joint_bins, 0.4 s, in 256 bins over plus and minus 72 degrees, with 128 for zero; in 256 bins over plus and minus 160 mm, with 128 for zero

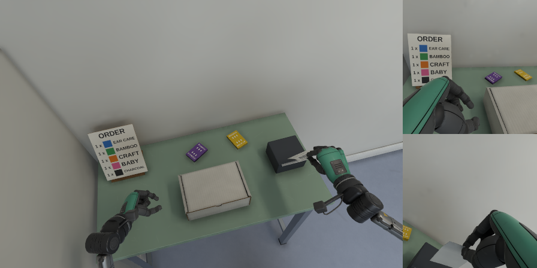R joints 67 55 -49 112 14 -49 58, 680 -199 207, 68 7 -73, 73 7 68, 0, tips 15 38 124, 17 48 125, 7 45 63, -10 43 56, -22 42 51. L joints 45 40 2 95 62 -77 34, 631 315 155, 16 -63 -76, -97 -24 -1, 7, tips 15 -31 124, 15 -63 125, 6 -44 75, -10 -40 66, -21 -39 60. Torso joints 162. Base. Camera 308 149 933, 59 -2 -81, -14 -99 -8

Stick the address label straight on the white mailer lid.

131 115 123 128 118 116 133 0 128 128 128 128 128 128 128 128 128 128 128 128 128 128 128 128 128 128 128 128 128 128 30 128 129 128 128 127 128 128 128 128 128 128 128 128 128 128 128 128 128 128
